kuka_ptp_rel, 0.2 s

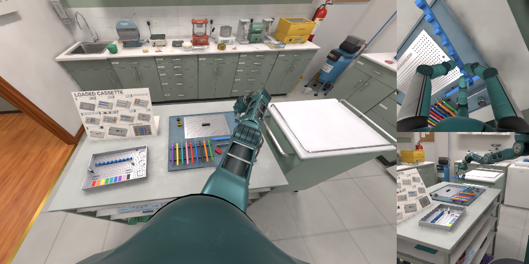R joints 27 66 31 38 -68 118, 701 -229 111, 14 0 -99, -87 -49 -12, 23, tips 0 -25 153, 9 5 152, -21 12 153. Torso joints 665. Base. Camera 106 2 694, 63 2 -78, 3 -100 0

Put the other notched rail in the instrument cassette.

PTP_REL {A1 0.01, A2 -0.41, A3 1.05, A4 -0.13, A5 -0.48, A6 0.38}
GRIP(8.6)
